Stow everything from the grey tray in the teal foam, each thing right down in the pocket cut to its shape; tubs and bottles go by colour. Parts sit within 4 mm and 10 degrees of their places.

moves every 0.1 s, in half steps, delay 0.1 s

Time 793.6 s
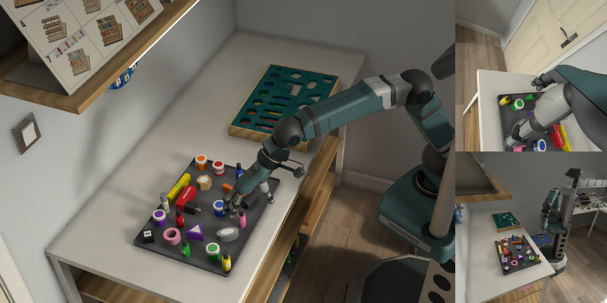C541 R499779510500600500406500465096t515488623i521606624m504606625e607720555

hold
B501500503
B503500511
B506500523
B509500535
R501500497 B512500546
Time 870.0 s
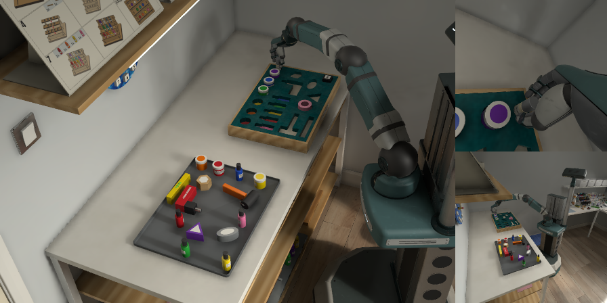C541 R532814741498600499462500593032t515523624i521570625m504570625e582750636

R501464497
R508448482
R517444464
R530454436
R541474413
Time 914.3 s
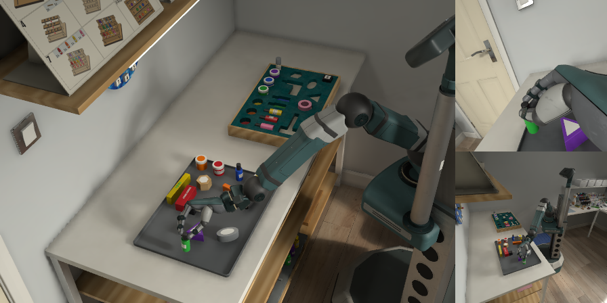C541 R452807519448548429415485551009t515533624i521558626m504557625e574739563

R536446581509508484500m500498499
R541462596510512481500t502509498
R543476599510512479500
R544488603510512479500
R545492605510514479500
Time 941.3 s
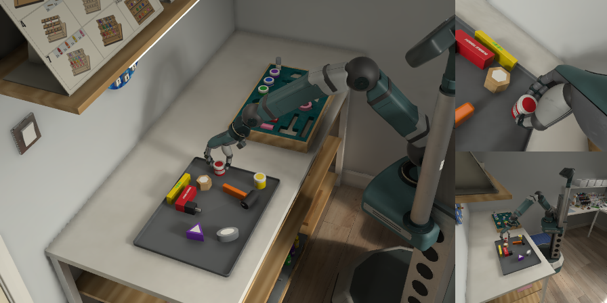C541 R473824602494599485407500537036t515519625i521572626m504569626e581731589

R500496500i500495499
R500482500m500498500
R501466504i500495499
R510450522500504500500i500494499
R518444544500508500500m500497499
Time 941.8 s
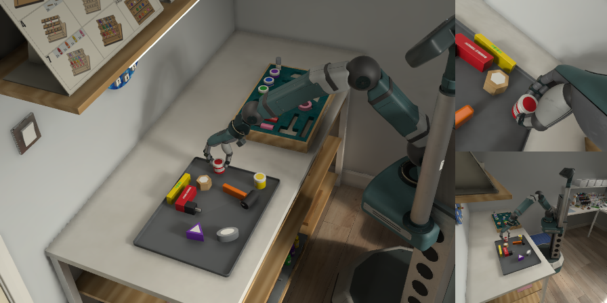C541 R473820603494599485407500538034t515522624i521571625m504571625e583729589

R531452574500514500500t501508499
R541466594500518500500i499494499
R545476605499520498500
R545478607499520498500t501509498
R544480609500520500500t501510498
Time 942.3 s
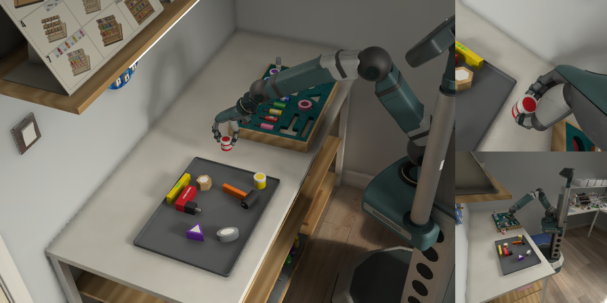C541 R482810623492599486414500550034t515522624i521571625m504570625e591725595

R547482611500522500500i500493498m500497499
R546484609500522500500
R545486607500520500500
R539498594500518500500
R532514576500514500500
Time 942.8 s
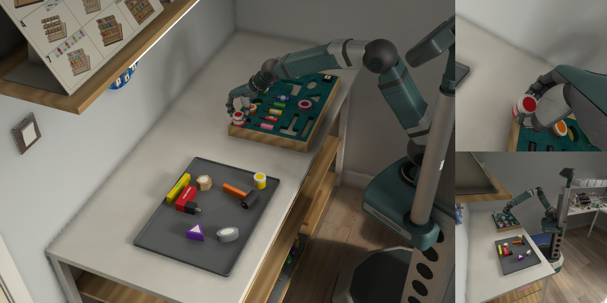C541 R493806650489599487425500566033t516522624i521571625m504570625e596724602

R519528546
R510534522502502499500
R505524507
hold
hold
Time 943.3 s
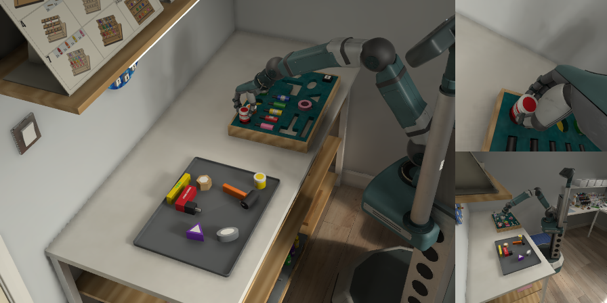C541 R496812658489599488428500569033t516522624i521571625m504570625e595725605

hold
hold
R500504500
R500508500500502500500
R502510499
R502510499
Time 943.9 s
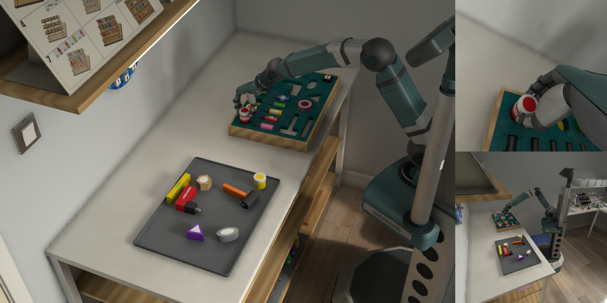C541 R496813658489599488428500570033t516522624i521571625m504570625e594726605

R500510500500500500500
R500512500
R500512500
R500510500
R500510500
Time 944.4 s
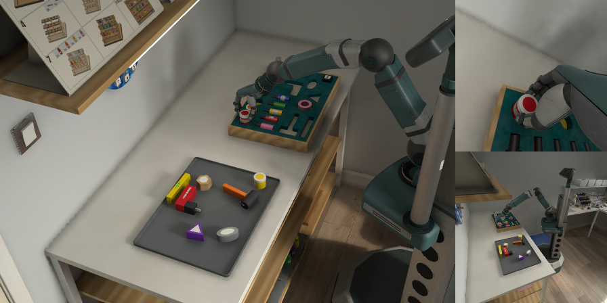C541 R496816658489599488428500570033t516522624i521571625m504570625e593726605

R500510500
R502510499
R500510500t500508498i499495499m500498499
R500504500t500503500i500498500m500499500
R500498500t500499500i500501500m500501500
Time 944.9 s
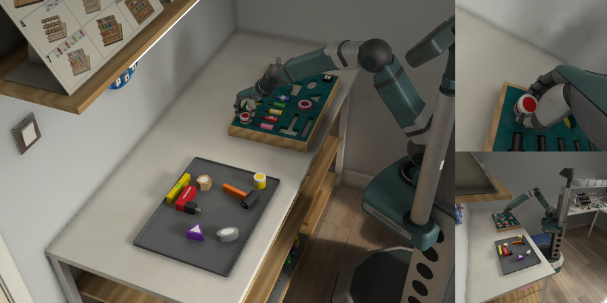C541 R496818658489599488428500570034t516522624i521571625m504570625e593727606

Rt500497500i500503500m500503500
Rt500495500i500505500m500505500
Rt500494500i500507500m500508500
Ri500505500
Rt500498500
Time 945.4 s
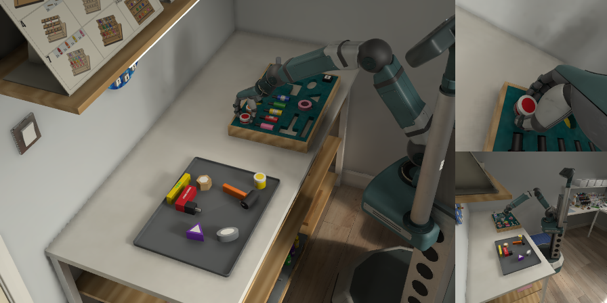C541 R496818658489599488428500570046t515516624i521577625m504577625e593727606

R500496500
R500482500
R500466494t500497500i500503500m500502500
R505458473501494497500
R508460446503488497500t500498500m500502500
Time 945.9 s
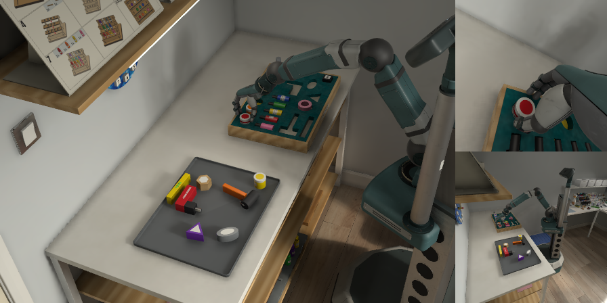C541 R496813657489599488428500569052t515513624i521580625m504580625e595725604

R512472415505480496500
R513484395505474496500
R513494384505472496500
R513498383505470496500
R513500383505470496500
